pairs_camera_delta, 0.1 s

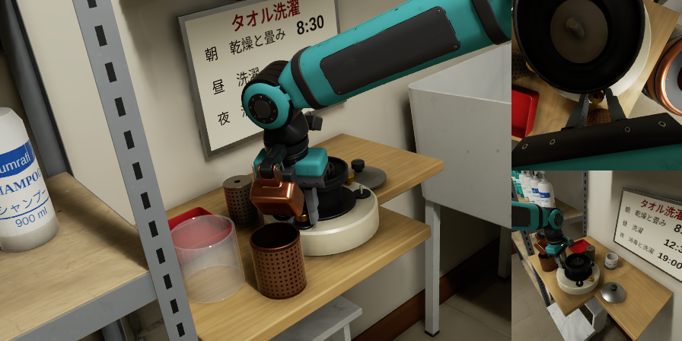R 78 75 912, 21 84 51, 92 1 -40, 31. Camera 518, -16 -90 -40

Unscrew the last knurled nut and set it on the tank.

position x=-3 y=-1 z=+2 rotation rx=+5.3 ry=+29.8 rz=+13.2
